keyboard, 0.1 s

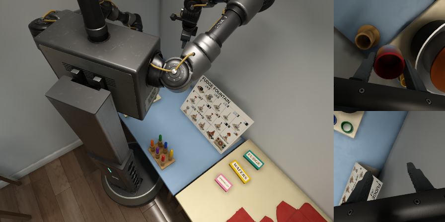R 127 641 882, 0 94 35, 24 -34 91, 68. L -165 962 1100, 0 100 -1, -35 -1 -94, 53. Base. Camera 1867, 3 83 55, 100 -4 0

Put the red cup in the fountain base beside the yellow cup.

L> a16 f18 w1 e3 x8
